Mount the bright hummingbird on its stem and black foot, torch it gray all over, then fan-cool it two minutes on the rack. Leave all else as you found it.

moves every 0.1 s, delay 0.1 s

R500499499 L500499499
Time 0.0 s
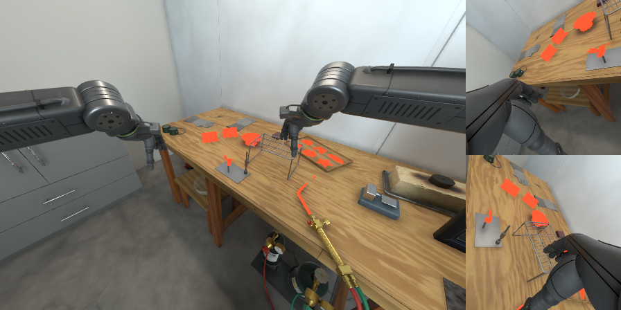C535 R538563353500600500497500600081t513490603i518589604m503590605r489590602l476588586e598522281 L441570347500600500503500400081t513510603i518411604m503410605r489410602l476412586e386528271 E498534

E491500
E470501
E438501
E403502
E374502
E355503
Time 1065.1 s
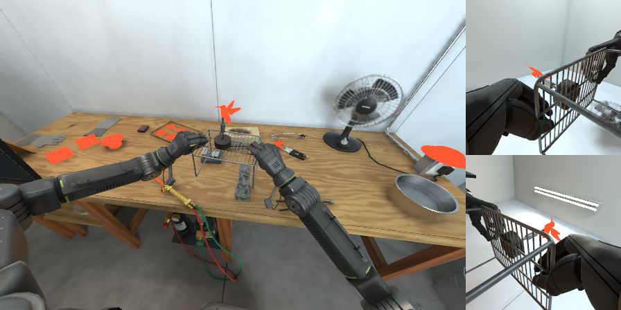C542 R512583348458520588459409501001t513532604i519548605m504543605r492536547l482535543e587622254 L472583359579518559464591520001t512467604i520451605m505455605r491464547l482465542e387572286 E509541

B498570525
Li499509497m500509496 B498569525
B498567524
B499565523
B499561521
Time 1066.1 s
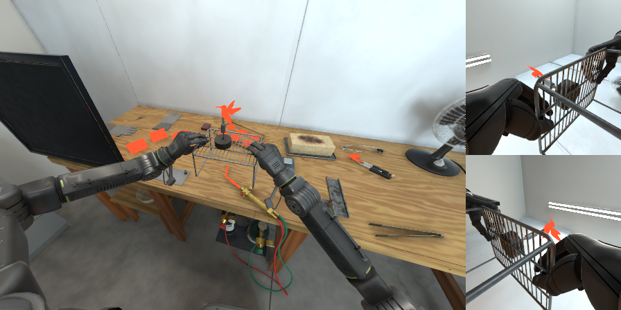C542 R512583348458520588458409501001t513532604i519548605m504543605r492536547l482535543e586622254 L472583359579518559464591520001t512467604i520451605m505456605r491464547l482465542e387572286 E509541

B500527510
B500520507
Rt494524488i499488495m500494497 B500512504
B501506502
B507508503
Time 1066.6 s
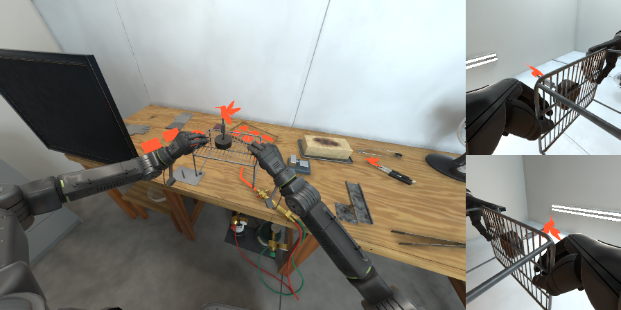C542 R512583348458520589458409501001t512532604i520548605m505543605r492536547l482535543e585622255 L473583359579518559464591520001t512467604i520451605m505456605r491464547l482465542e385572286 E509541

B517517505
B528528508
B536537510
B541541512
B540540512
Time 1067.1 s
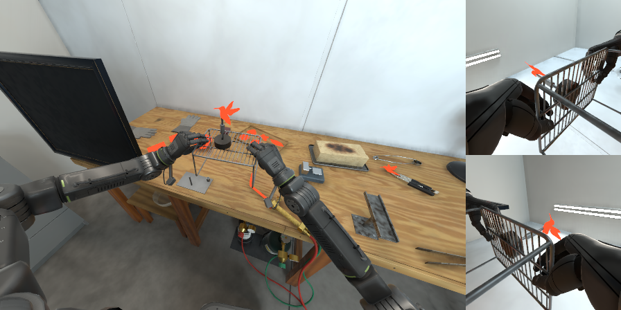C542 R512583349458520588459409501001t512532604i520548605m505543605r492536547l482535543e585622253 L472583359579518559464591520001t512467604i520451605m505456605r491464547l482465542e385572284 E509541

B535535510
B526526507
B515515504
hold
hold
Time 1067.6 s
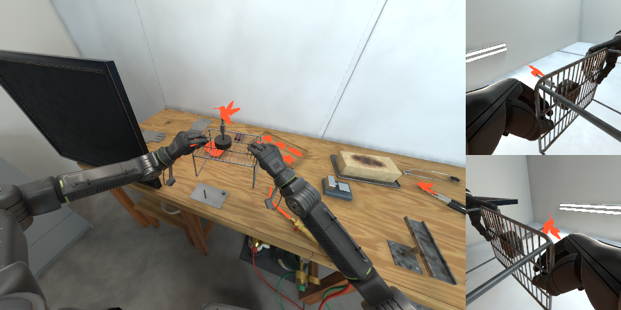C542 R513583347458520588458409501001t512532604i520547605m505543605r492536547l482535543e584622253 L473583358579518559464591520001t512467604i520451605m505456605r491464547l482465542e384572284 E509541

hold
hold
hold
hold
hold
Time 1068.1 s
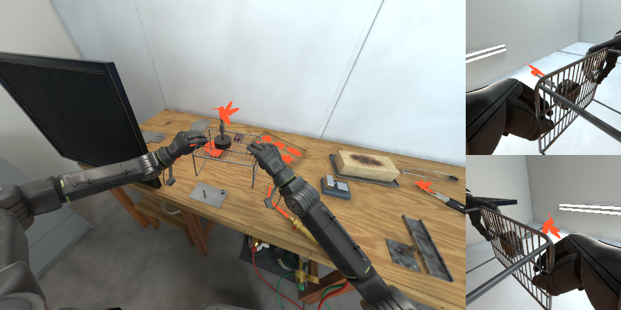C542 R512583348458520588459409501001t512532604i520547605m505543605r492536547l482535543e583622255 L472583359579518559464591520001t512467604i520451605m505456605r491464547l482465542e384572286 E509541

hold
hold
hold
hold
R503500503 L503500503
R507502508 L507502508
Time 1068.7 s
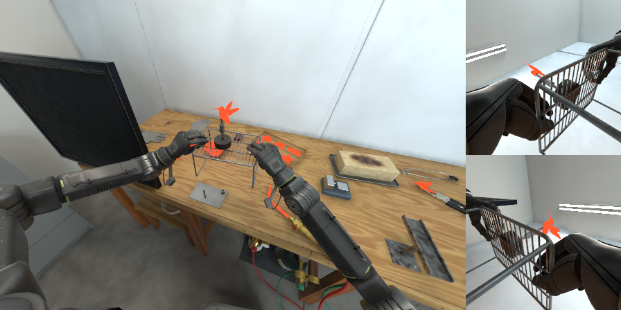C542 R512583348458520588459409501001t512532604i520547605m505543605r492536547l482535543e583622255 L472583359579518559464591520001t512467604i520451605m505456605r491464547l482465542e384572286 E509541

R511506517 L511505515
R515509524500499499500t495525487m500495497 L514509522500499501500
R517511529500498499500 L516511526
R518512530 L517512528500498501500
R519512531 L518512528501498501500
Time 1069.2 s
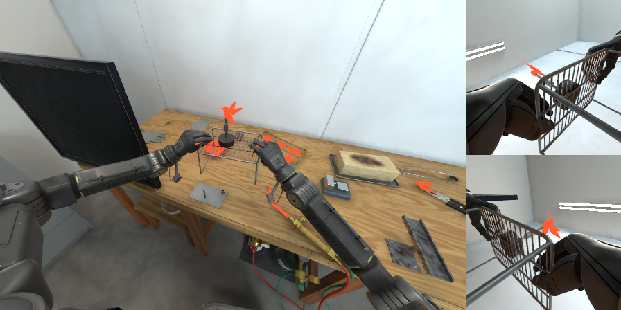C542 R515586355457520588459409500001t512532604i520547605m505543604r492536547l482535543e588618259 L475586365579518559464591520001t512468604i520452605m505456605r491464547l482465542e388575291 E509541

R519512531500499499500 L518512528
R519512531500498499500 L518512528500498501500
R519513531 L517513528500498501500
R518514529 L516514526500498501500
R516516526500499499500 L515516524
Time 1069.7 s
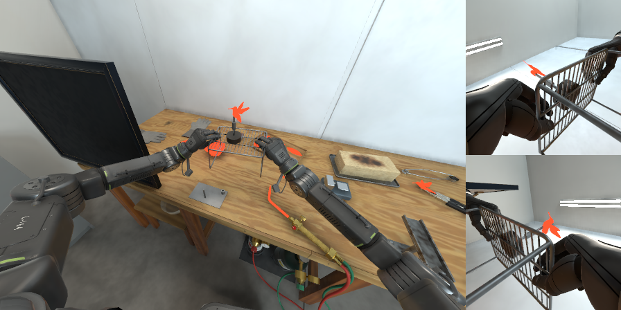C542 R522591367455520587459409499001t512532604i520547605m505543604r492536547l482535543e593607268 L482591377577518561463591519001t512468604i520452605m505456605r491464547l482465542e398579299 E509541

R514519523 L513520521500498501500
R511523519500499499500 L511523518e531511515
R509527515 L508527515e531512514
R507530512 L506529511
R505533508 L505532509
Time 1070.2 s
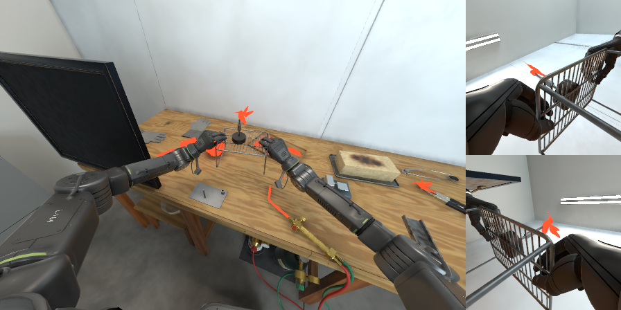C542 R527601377454520586459409499001t512532604i520548605m505544604r492536547l482535543e590603275 L487601386576518562463591519001t512468604i520452605m505456605r491464547l482465542e412585306 E509541

R504533506t496525488 L503533507
R503530504 L502530505
R502525503 L502525503
R501521501498500499500 L501520501499499501500
R501518500497500500500 L500518499498499502500
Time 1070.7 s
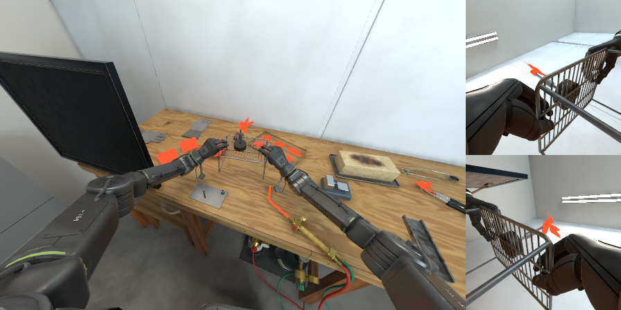C542 R528612380454520586458409499001t513532604i520548605m505544604r492536547l482535543e586605277 L488612389576518562463591519001t512468604i520452605m505456605r491464547l482465542e420590307 E509541

R501516499497500500500 L500515498497500502500
R500514498497500500500 L500514498497500502500
R500511498496500500500 L500511498496500502500
R500509498495500500500 L500508498495500502500
R501506498494500501500 L500506498494500502500
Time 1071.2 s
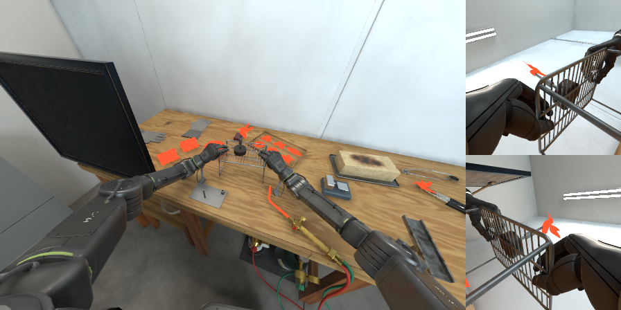C542 R528619380454523586459409502001t513532604i520548605m505544604r492536547l482535543e583606277 L488619390576521562462591515001t512468604i520452605m505456605r491464547l482465542e424593307 E509541

R501505498494500501500 L500504498494500502500
R500504498494500501500 L500503498494500502500
R500503498494500500500 L500503498494500502500
R500503498494500500500 L500503498495500502500
R500502498 L499503498496500502500
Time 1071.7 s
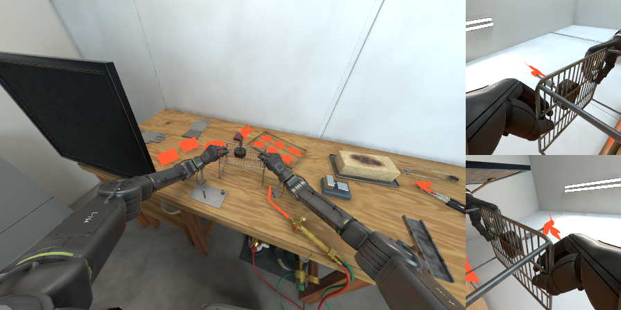C542 R528622380453529584461408509001t513532604i520548605m505544604r492536547l482535543e584606277 L488622390575528560460591508001t512468604i520452605m505456605r491464547l482465542e423593307 E509541

R500502499497500500500 Lt494475488m500509495
hold
hold
Lt494476487m498512494
hold
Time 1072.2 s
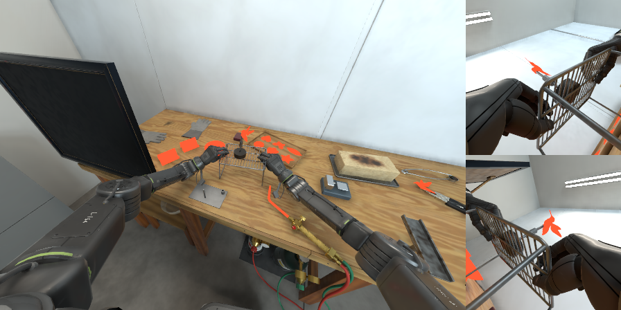C542 R528623381453531583462409513002t512532604i520548605m505545605r492536547l482535543e584606277 L488623390575530559460591505002t512467604i520451605m506454606r491464547l482465542e423593308 E509541

hold
Rt497524488m499492497 L500499500
hold
R500500500499500500500t498519491i498490496m500494497 L500500500500500500500t497482492i499507497m503509495
Rt499506498i499497499m500498499 L500499500499500500500t498494498i500503499m501503499
R500499500498500500500t500499500i500501500m501501500 L500499500498500501500t500501500i500499500m499500500
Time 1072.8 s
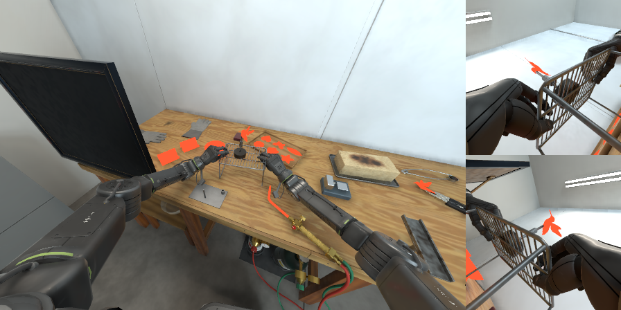C542 R528623381453531583462408513002t513532604i521548605m505545605r492536547l482535543e584606278 L488623390575530558460591505002t512467604i520451605m503454606r491464547l482465542e423593308 E509541

R500498499t499498500i500501500m500501500 Lt499501500i500499500m498499500
Rt499498500i500501500m500502500 Lt499501500i500498500m499498500
Rt499498500i500502500m500503500 Lt499502500i500498500m499498500
R500499499t500495500i500505500m500507500r500499501l500499501 Lt500506500i500494500m500492500r500500501l500500501
Rt500490500i500511500m500512500r500499504l500500502 Lt501512500i500488500m501487500r500500503l500502504
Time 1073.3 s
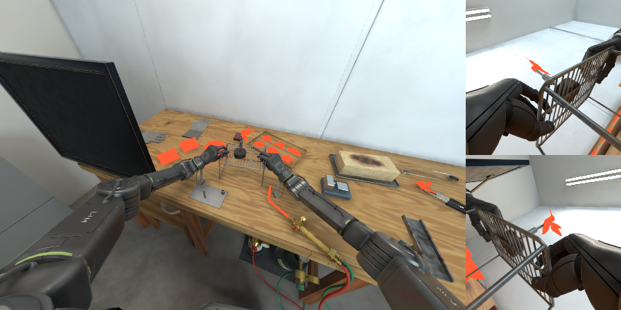C542 R528623381453533582462409515008t512529604i520551605m505548605r492536547l482535543e584606277 L488623390575532558459591503008t511470604i520447605m501452606r491464547l482465542e423593308 E509541

Rt500489500i500510500m500512500r500499503l500499503 Lt501512500m502487499r500501503l500501503
Rr500499505 L500498498t501509500i500495500m503492499r500502505l501501505
Rm500504500l501498504 Lm503497500r500501503
Rt500498500r500499504 Li500501500m502499500r500499503l501501503
R499499498r500500502 Lr500500502
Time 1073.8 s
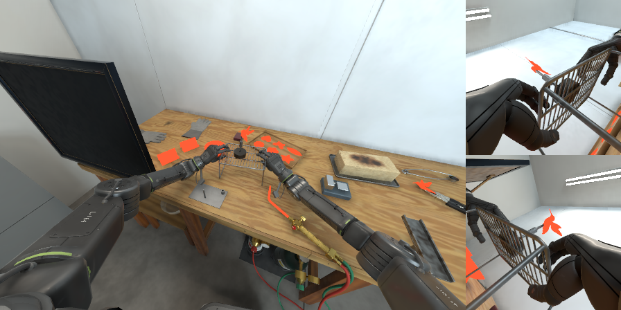C542 R528623381453533582462409515032t512518604i520562605m505562605r492534553l482533548e584606277 L488623390575532558459591503033t513483604i520437605m504438605r491466553l482467548e422593308 E509541

Rr500500502l500500502 Ll500500501
Rl500500501 Ll500500501
Lr500501501
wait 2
R503498498 L497499499
R507498497 L494499500
R512498496 L488499501
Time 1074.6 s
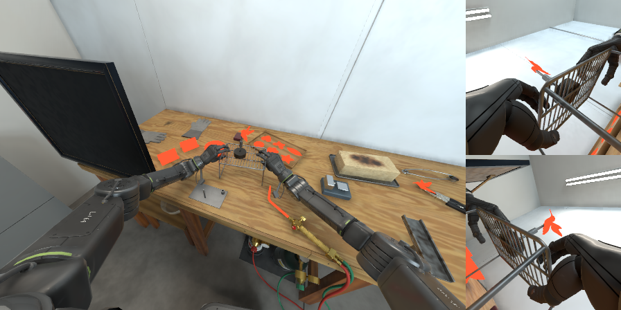C542 R528623381453533582462409515033t512517604i520562605m505562605r492534556l482533550e584606277 L488623390575532558459591503033t513483604i520438605m505438605r492466555l482467550e422593308 E509541

R516498495 L484497502
R518496495 L482494502
R517491494 L482488501
R513481493 L485478499
R508471493 L489467496e474479499
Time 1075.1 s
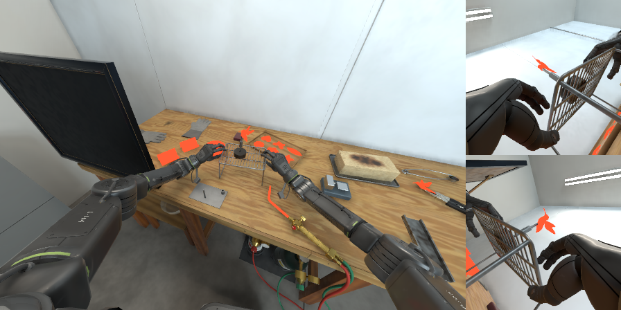C542 R534622379453533582462409515033t512517604i520562605m505562605r492534556l482533550e588605275 L482622391575532558459591503033t513483604i520438605m505438605r492466555l482467550e420592307 E509541

R504463492e520486495 L492459494
R503460492499500500500e520485495 L493456493499499500500
R504459491497502500500 L493457492496496501500
R506460491493504500500 L493460490491493503500
R509461490489507500500 L494462487487489505500
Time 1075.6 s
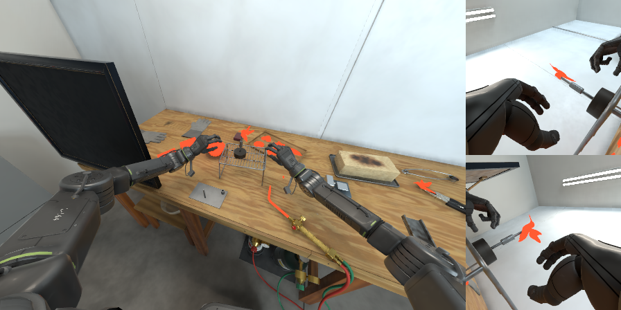C542 R536610377454534582462409516033t512517604i520562605m505562605r492534556l482533550e596601272 L478608390574533559458591501033t513483604i520438605m505438605r492466555l482467550e408583306 E509541

R512462488485510499500 L494463485484487506500
R513463487482511499500 L494464484483485506500
R514464486481512499500 L494466484482485507500
R514468488482511499500 L497470485483487506500
R513472489484510499500 L502472484485491506500
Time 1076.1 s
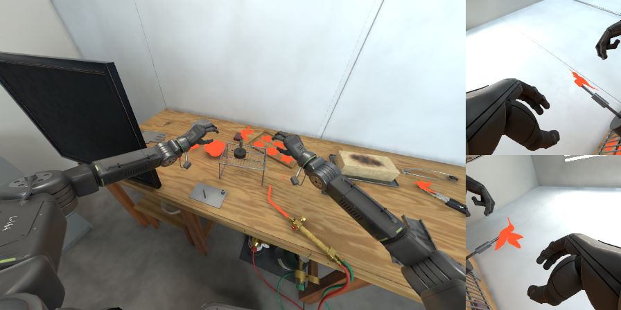C542 R541596373464550579464414537033t512517604i520562605m505562605r492534556l482533550e600602266 L476595386561549562455586476033t513483604i520438605m505438605r492466555l482467550e394576297 E509541

R513475491486510499500 L500475485486492506500e509558481
R513475491485510499500 L494476486486490506500e517559485
R513473490483512499500e494497511 L487475488484486506500e518543492
R513475490481513499500 L485477491483483507500
R512479490480513499500 L488480492482482507500
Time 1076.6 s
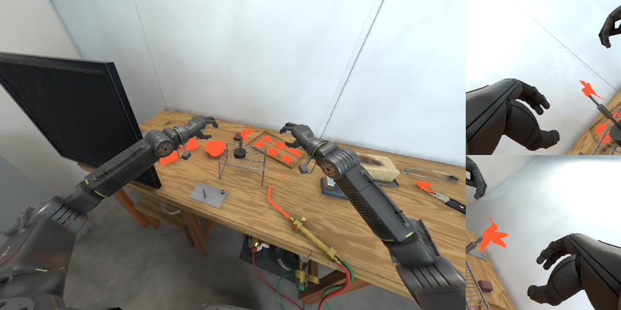C542 R546586370474566571470425559033t512517604i520562605m505562605r492534556l482533550e598604266 L475586380548566557452575453033t513483604i520438605m505438605r492466555l482467550e395592291 E509541

R511484492480513499500 L492484492482482507500
R511486493480513499500 L494486492482483507500
R511487493480514498500 L495488491481483507500
R511488492480514498500e499473523 L496488491481484507500
R510488492480513498500e503467522 L496488491481484508500e513477523
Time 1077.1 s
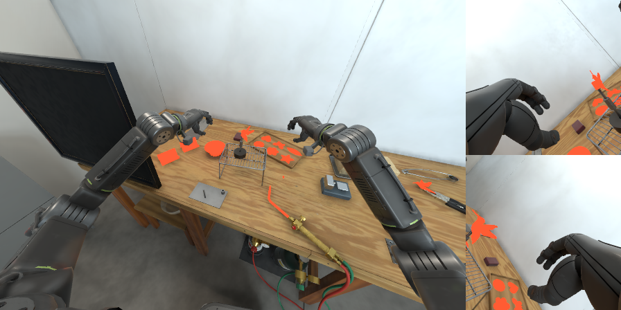C542 R550580367486583554481444581033t512517604i520562605m505562605r492534556l482533550e597599273 L471580377529583548460556427033t513483604i520438605m505438605r492466555l482467550e400592295 E509541

R510488493479513499500e507460520 L496488492481484508500e511471523
R510488493480513499500e515445516 L496488492481484508500e509464523
R510488493480513499500e522428511 L497488491481484508500e500445520
R511488493480513498500e524416506 L497488491482485508500e492425514
R513488493480513499500e518414502 L495489491482484508500e490413510
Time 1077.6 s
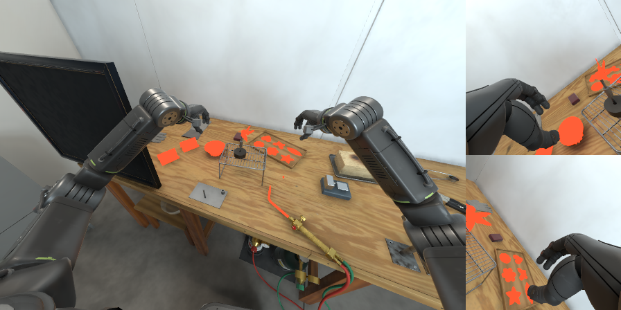C542 R554577364495595532495468595033t512517604i520562605m505562605r492534556l482533550e601582280 L469577374513595529473532409033t513483604i520438605m505438605r492466555l482467550e403581303 E509541

R513490493482512499500 L492490493484486507500
R512491494485511500500e503442499 L491492495486487505500e498435500
R508494496e500461499 L493494497e502456500
R504496498495504500500 L496496498
L498498498498498501500
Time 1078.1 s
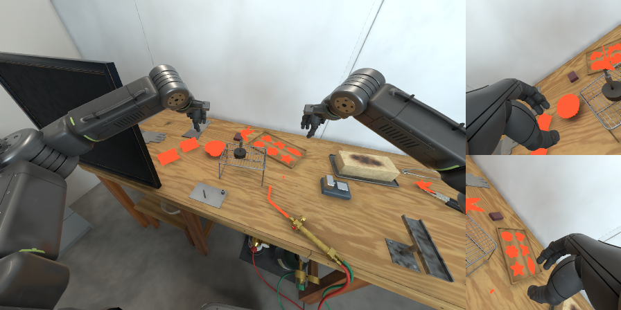C542 R558573361500599510509490599033t512517604i520562605m505562605r492534556l482533550e605556280 L467574371501599511488511401033t513483604i520438605m505438605r492466555l482467550e401553305 E509541

hold
R500499499
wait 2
Lt500503501i500497501m500499501r500500501
Lt500510501i499488501m500492501r500501509l500500502
L500499499t500519501i498483501m499483501r499493531l501500519
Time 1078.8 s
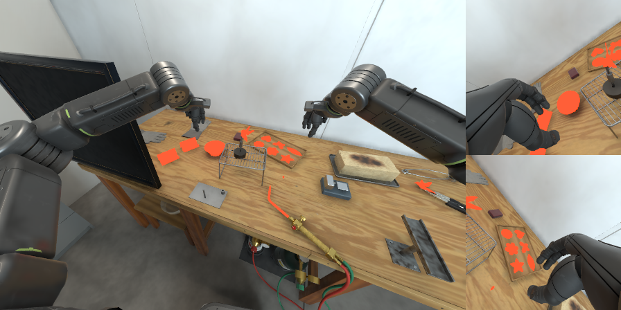C542 R559573361500600508511492599033t512517604i520562605m505562605r492534556l482533550e605553280 L467573371500600509490509401034t513484605i520437606m505438605r492467555l482467550e401551305 E509541

Lt500522498i498479498m499479500r497465545l498483538
Lt500517498i499485498m499481499r498450535l493453534
Lr499457514l493451517
Lr500474500l497464497
Lr500488498l500486495
